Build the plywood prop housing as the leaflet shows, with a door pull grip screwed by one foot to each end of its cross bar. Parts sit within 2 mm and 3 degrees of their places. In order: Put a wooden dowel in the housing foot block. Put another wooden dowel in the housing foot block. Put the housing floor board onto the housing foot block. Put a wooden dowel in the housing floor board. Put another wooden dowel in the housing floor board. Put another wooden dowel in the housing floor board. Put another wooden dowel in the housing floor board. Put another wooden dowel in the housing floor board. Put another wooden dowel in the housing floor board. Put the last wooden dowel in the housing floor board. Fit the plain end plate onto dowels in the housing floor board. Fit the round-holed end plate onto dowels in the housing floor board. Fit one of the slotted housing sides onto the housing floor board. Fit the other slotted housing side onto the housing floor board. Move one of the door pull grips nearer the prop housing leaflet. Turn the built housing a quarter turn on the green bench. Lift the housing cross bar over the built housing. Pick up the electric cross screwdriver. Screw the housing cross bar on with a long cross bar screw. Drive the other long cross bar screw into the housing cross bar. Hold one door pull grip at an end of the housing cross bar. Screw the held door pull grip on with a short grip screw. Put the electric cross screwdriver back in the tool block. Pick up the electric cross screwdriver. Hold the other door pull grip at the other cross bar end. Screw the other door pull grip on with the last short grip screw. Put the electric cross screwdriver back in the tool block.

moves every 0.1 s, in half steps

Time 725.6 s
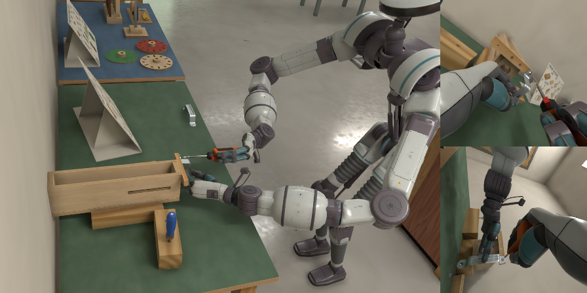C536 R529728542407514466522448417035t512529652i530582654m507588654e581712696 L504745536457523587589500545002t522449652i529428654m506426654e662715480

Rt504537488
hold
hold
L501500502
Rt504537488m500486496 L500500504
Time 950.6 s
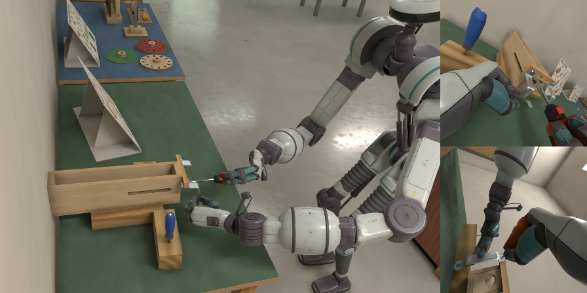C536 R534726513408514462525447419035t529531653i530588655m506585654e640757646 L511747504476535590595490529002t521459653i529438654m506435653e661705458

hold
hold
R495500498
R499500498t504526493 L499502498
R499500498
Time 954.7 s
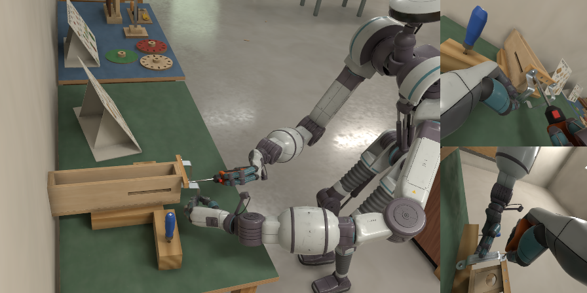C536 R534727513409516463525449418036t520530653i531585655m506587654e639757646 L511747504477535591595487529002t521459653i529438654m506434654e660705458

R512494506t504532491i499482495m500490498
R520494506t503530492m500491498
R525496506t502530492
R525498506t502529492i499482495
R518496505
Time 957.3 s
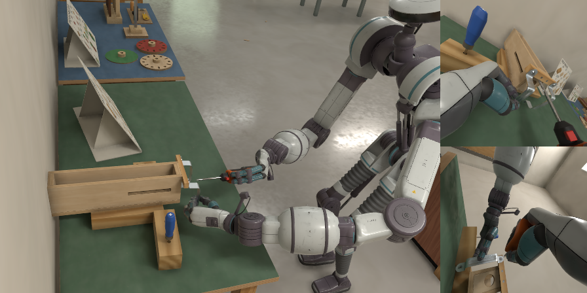C536 R540726514408515463524447419036t520530654i530586655m505587654e647759646 L511747504477535591595487529002t521459653i529438654m506434654e660705458

hold
hold
L503500501
L507500501
L507500501
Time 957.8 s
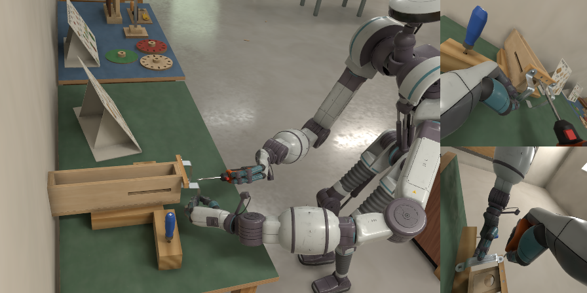C536 R540726515408515463524447419036t519530653i530586655m506587654e647759646 L511747504477535591595487529002t521459653i529438654m506435653e661705458

hold
hold
hold
hold
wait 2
L501498502
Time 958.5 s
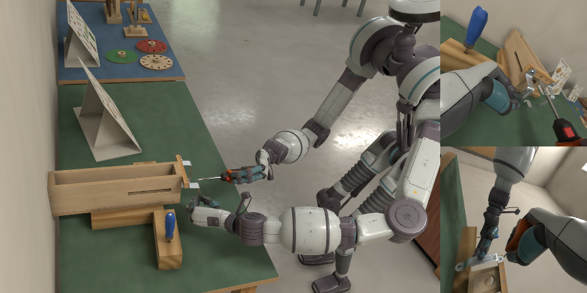C536 R540726515408515463524447419036t519530653i530586655m506587654e647759646 L512747504477535591595487529002t521459653i529438654m506435653e661704457

hold
Lt505476491i500513494m500506497
hold
hold
hold
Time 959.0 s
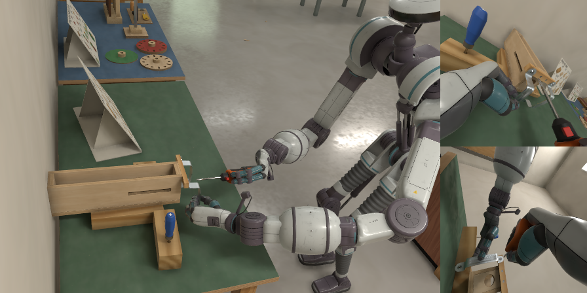C536 R540726514408515463524447419036t519530653i530586655m506587654e647759646 L512747504477535591595487529002t521459653i529437654m505435653e661704457

hold
hold
hold
hold
hold
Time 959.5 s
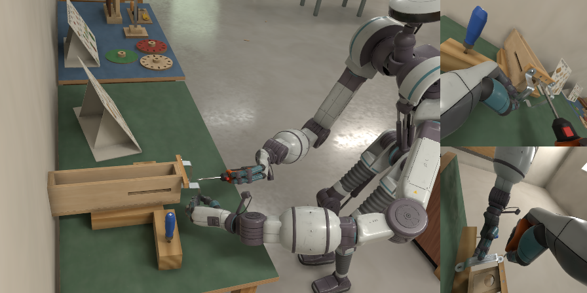C536 R540726514408515463524447419036t519530653i530586655m506587654e647759646 L512747504477535591595487529002t521459653i529438654m505435653e661704457

hold
hold
hold
hold
hold
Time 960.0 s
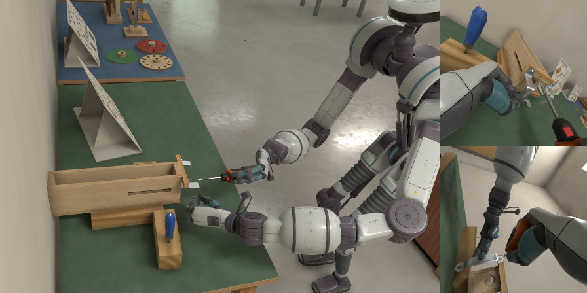C536 R540726514408515463524447419036t519530653i530586655m506587654e647759646 L512747504477535591595487529002t521459653i529438654m505435653e661704457

hold
hold
hold
hold
hold
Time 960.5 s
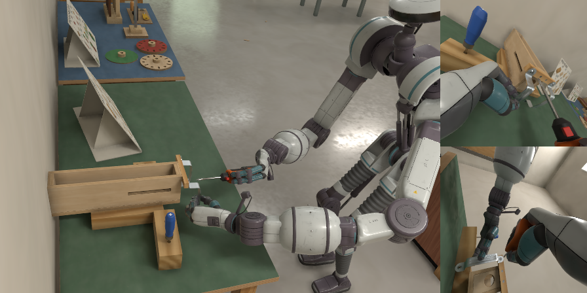C536 R540726514408515463524447419036t519530653i530586655m506587654e647759646 L512747504477535591595487529002t521459653i529438654m505435653e661704457

hold
hold
hold
hold
L503498501
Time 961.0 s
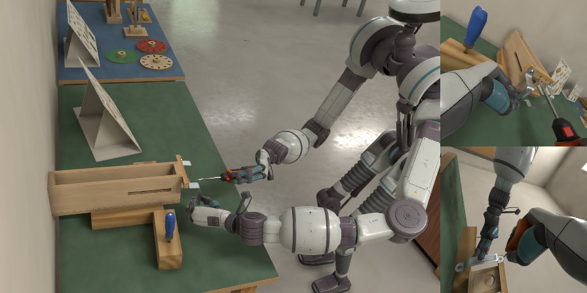C536 R540726514408515463524447419036t519530653i530586655m506587654e647759646 L512747504477535591595487529002t521459653i529438654m505435653e661704457

L505498502
L504500500
hold
hold
Lt504477492
hold
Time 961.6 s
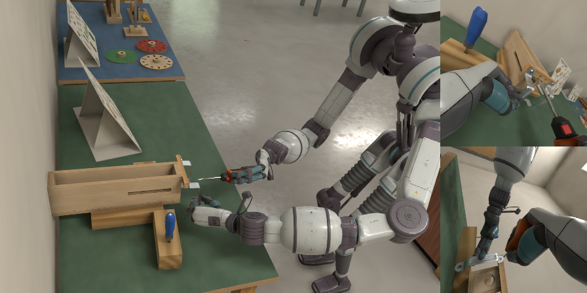C536 R540726515408515463524447419036t519530653i530586655m506587654e647759646 L513747504477535591595487529002t521458653i529437654m505435653e662704457

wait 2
R495500498
R487504495
R483506493
R484506494 L500500500
R489502496
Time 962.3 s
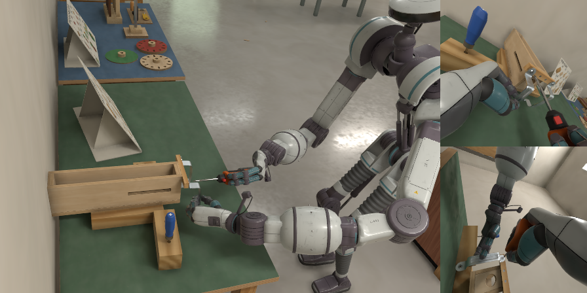C536 R537727513408515463524447419036t519530653i530586655m506587654e644758645 L513747504477535591595487529002t521458653i529437654m505435653e662704457

R494502496
hold
R500498500
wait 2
R500498500
hold
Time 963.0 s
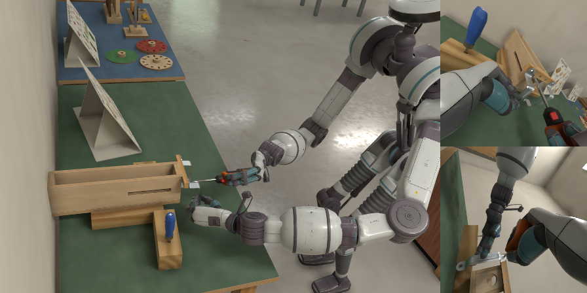C536 R536728513408515463524447419036t519530653i530586655m506587654e643758645 L513747504477535591595487529002t521458653i529437654m505435653e662704457

hold
R497498499 L500498500
R492498497
R490498498
R492500497
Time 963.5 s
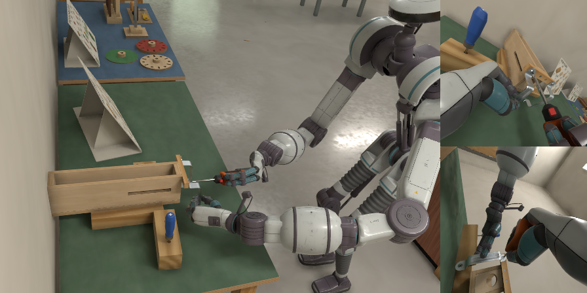C536 R535727512408515463524447419036t519530653i530586655m506587654e642758645 L513747504477535591595487529002t521458653i529437654m505435653e662704457

R496500500
R496500500
hold
hold
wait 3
R493500499 Lt503477492m501507497
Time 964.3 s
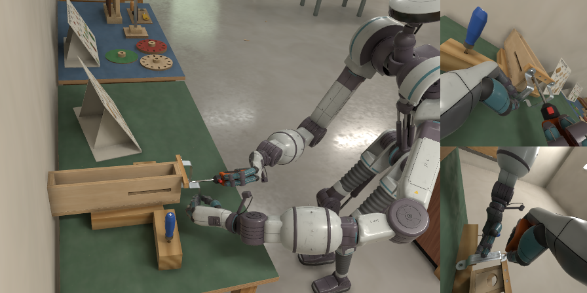C536 R535728512408515463524447419036t519530653i530586655m506588654e641757645 L513746504477535591595487529002t521458653i529437654m505435653e662704457

R490500498
R488498499 L501502502
R484500499
L500502500
Rt506528493m500491498
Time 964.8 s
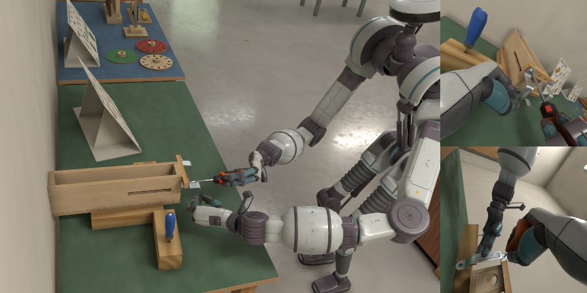C536 R534728512408515463524448418036t518530653i530585655m506588654e641757645 L513746504477535591595487529002t521458653i529437654m505435654e662704457

hold
hold
R484500499
hold
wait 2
L497504499
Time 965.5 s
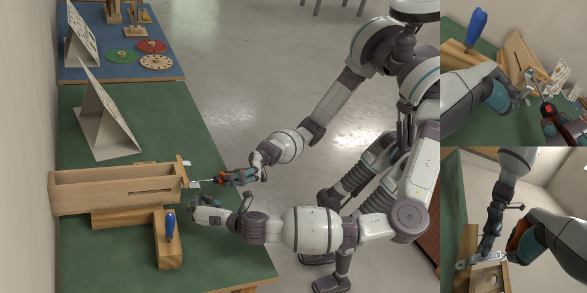C536 R534727512408515463525448418036t519530653i531585655m506588654e640757645 L513746504477535591595487529002t521458653i529437654m505435654e662704457

L496506500
hold
hold
hold
R493500499 L496502497
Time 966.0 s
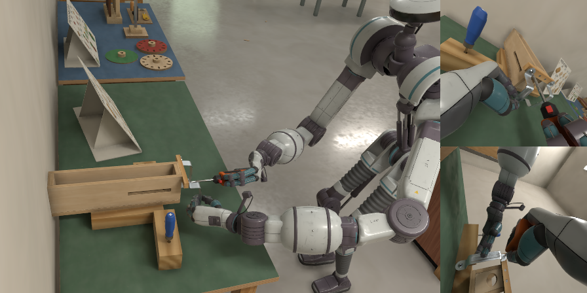C536 R534728512408515463525448418036t519530653i531585655m506588654e640757645 L513746504477534591595487529002t521458653i529437654m505435654e662705457

R500498500
R502500499 L495502498
hold
hold
hold
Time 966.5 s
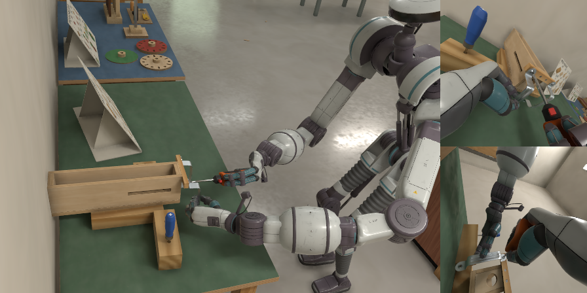C536 R534727512408514463525447419036t520530653i530586655m506588654e641757645 L512747504477535591595487529002t520458653i529437654m505434654e661705457

hold
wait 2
L502498499
L504496500
hold
Rt503528492
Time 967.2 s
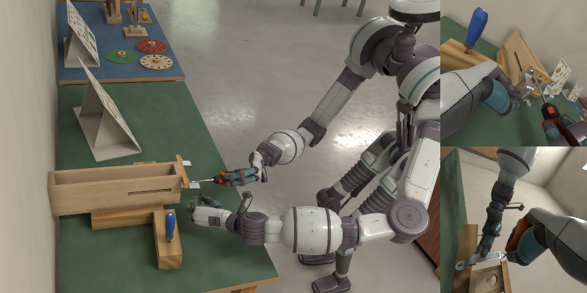C536 R535728512408514463525447419036t520530653i530586655m506588654e641757645 L513746504477535591595487529002t521458653i529437654m505435654e662704457

L498500501
hold
R508500503
R523498507
R544498512502500499500e541514507
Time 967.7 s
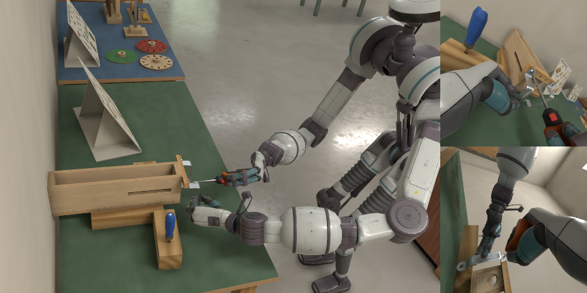C536 R537728513408515463524447419036t520530653i530586655m506587654e643758645 L512747504477535591595487529002t521458653i529437654m505435654e662704457

R561496520505500502500e552518515
R558498523515498504500e538514528
R541502525527498509500t502528492e504504540
R523502525533498513500e476494547
R514508524536498514500e466488550
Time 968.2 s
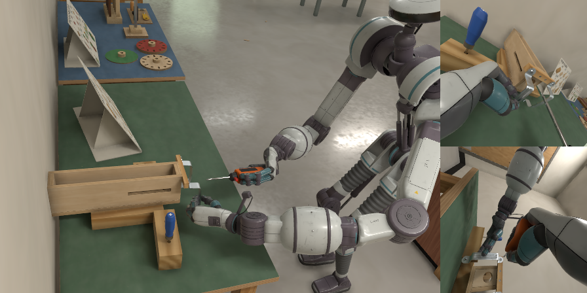C536 R549729519408515465529466410036t520530653i530586655m506587654e649760653 L513747504477535591595487529002t521458653i529437654m505435654e662704457

R516506524536496514500e461486548
R518504523537496513500e460484546
R518506524537498513500e461484543
R517502525536498514500e459480540 Lm501508496
R518506524536498511500e460480537
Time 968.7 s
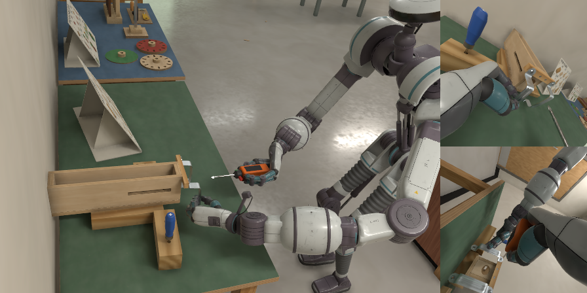C536 R553731526407513467533500406036t520530653i530586655m506587654e639756665 L513747504477535591595487529002t521458653i529437654m505435654e662704457

R518504523536496511500e459478531
R516506524536496511500t501528492e460478528
R515508522536498514500e460480524
R514512520536498514500e462480518
R512518516537498513500
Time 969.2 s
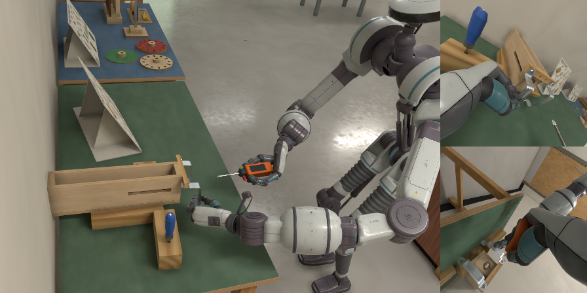C536 R557733532406512468534535412036t519530653i530586655m506588654e630751672 L513747504477535591595487529002t521458653i529437654m505435654e662704457

R511520513536498511500
R509524509536498511500
R506528508536498511500
R505528511537498513500
R507528510536498514500
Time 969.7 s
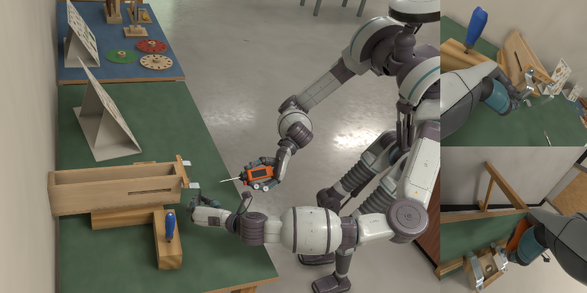C536 R559740534405510470530562428036t519530653i530586655m506588654e622747673 L513747504477535591595487529002t521458653i529437654m505435654e662704457

R507526510535498512500
R507528510536498511500
R507526510536498511500
R509528509537498513500
R507526510537498513500
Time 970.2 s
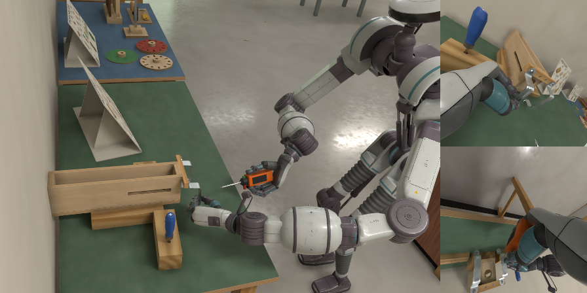C536 R561747537405507470522585452036t519530653i530586655m506588654e616743670 L513747504477535591595487529002t521458653i529437654m505435654e662704457

R507528510536498511500
R507526510535498512500
R506526508532498511500t501527492
R505522506528500511500
R504514505521500507500
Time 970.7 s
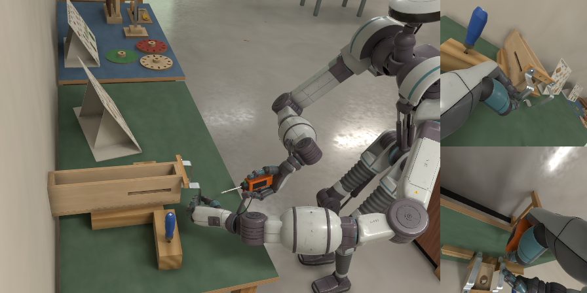C536 R563754540405505470510598482036t519530653i530586655m506588654e612741667 L512747504477535591595487529002t521458653i529437654m505435654e662704457

R504510503512500503500
R503504501507500501500
R501502502
R501500502
hold
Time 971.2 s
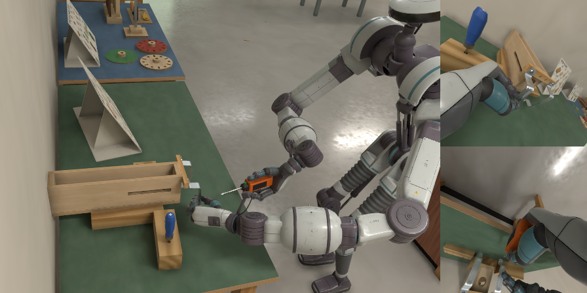C536 R563755540405505470509599487036t519530653i530586655m506588654e611741665 L513747504477535591595487529002t521458653i529437654m505435654e662704457

hold
hold
R496508497
R492516497503500501500
R490522498
R490518498
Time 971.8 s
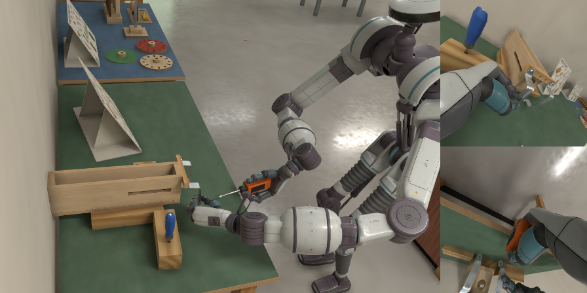C536 R561759539405505470509599488036t519530653i530586655m506588654e612741665 L513747504477535591595487529002t521458653i529437654m505435654e662704457

R496512500
hold
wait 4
R500500500
R500504500
R500506500
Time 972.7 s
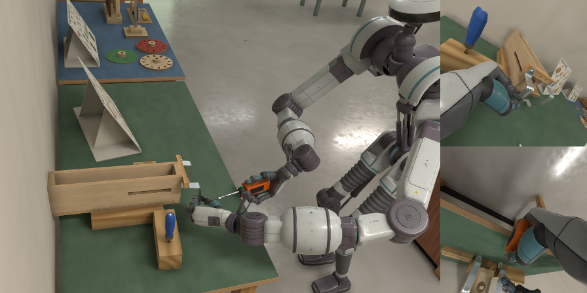C536 R561760539405505470509599488036t519530653i530586655m506588654e612741665 L513747504477535591595487529002t521458653i529437654m505435654e662704457

R502508499 Lt504478492m501509495
R500508500
R500510500
R500510500
R500506500
